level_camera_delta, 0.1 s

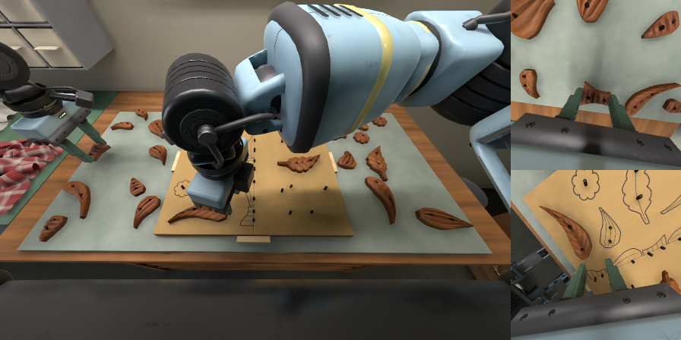R -49 307 145, 0 100 0, 28 0 96, 35. L -414 325 291, 0 100 1, -8 1 -100, 47. Base. Head 0 55. Camera 383, 0 82 57, 100 0 0

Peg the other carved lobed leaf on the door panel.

R546500519500520500521 L533485498500499500490 B500500500
